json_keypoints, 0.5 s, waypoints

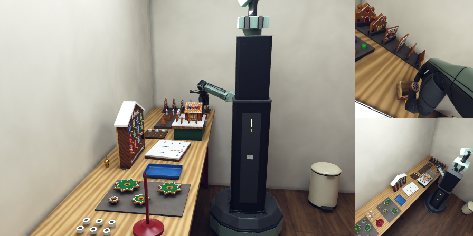R 345 363 939, 0 1 -100, 99 -13 0, 16, tips 23 32 129, 23 81 130, 8 53 81, -13 50 72. Base. Camera -2274 249 1611, 95 12 -28, 12 -99 -2
{"arm": {"points": [345.2, 362.4, 1059.3, 326.9, 365.4, 939.4, 362.9, 360.9, 939.3], "thumb": [22.8, 31.6, 128.8], "index": [22.9, 80.9, 130.2], "middle": [8.1, 52.9, 80.8], "ring": [-13.5, 49.8, 71.8]}, "base": [0.0, 0.0, 0.000]}

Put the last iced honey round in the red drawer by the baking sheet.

{"arm": {"points": [365.6, 358.5, 1047.1, 350.4, 363.7, 927.1, 380.8, 353.6, 927.1], "thumb": [22.3, 34.6, 127.5], "index": [22.9, 78.2, 129.2], "middle": [8.1, 52.9, 81.3], "ring": [-13.5, 49.8, 72.7]}, "base": [-0.1, 0.0, 0.000]}
